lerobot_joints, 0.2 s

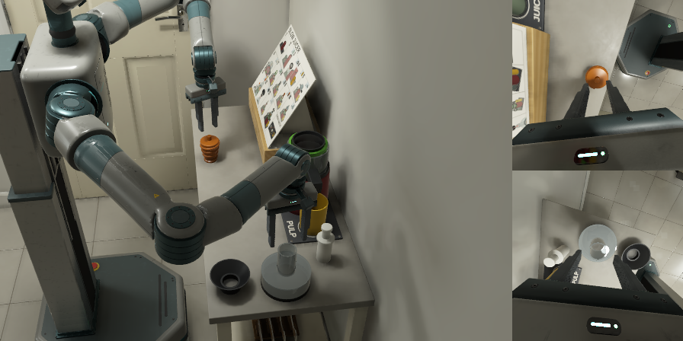R joints 76 59 -80 102 -97 90 -55, 587 -386 177, 0 0 -100, -99 -13 0, 78. L joints 97 46 -117 136 -102 71 23, 421 213 147, 0 0 -100, -92 -38 0, 42. Torso joints 741. Base. Camera 354 -1388 1242, 11 77 -63, 99 -14 0
{"right_j1.pos": 76.1, "right_j2.pos": 58.8, "right_j3.pos": -79.5, "right_j4.pos": 102.1, "right_j5.pos": -97.3, "right_j6.pos": 90.0, "right_j7.pos": -55.0, "right_grip.pos": 61, "left_j1.pos": 97.4, "left_j2.pos": 46.4, "left_j3.pos": -117.2, "left_j4.pos": 135.7, "left_j5.pos": -102.4, "left_j6.pos": 71.3, "left_j7.pos": 22.6, "left_grip.pos": 33, "t1.pos": 740.8, "forward.pos": 0.0, "left.pos": 0.0, "turn_left.pos": 0.0}

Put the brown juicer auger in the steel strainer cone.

{"right_j1.pos": 76.1, "right_j2.pos": 58.8, "right_j3.pos": -79.5, "right_j4.pos": 102.0, "right_j5.pos": -97.3, "right_j6.pos": 90.0, "right_j7.pos": -55.0, "right_grip.pos": 61, "left_j1.pos": 96.1, "left_j2.pos": 45.9, "left_j3.pos": -117.6, "left_j4.pos": 135.1, "left_j5.pos": -103.9, "left_j6.pos": 70.9, "left_j7.pos": 23.1, "left_grip.pos": 33, "t1.pos": 740.7, "forward.pos": 0.0, "left.pos": 0.0, "turn_left.pos": 0.0}
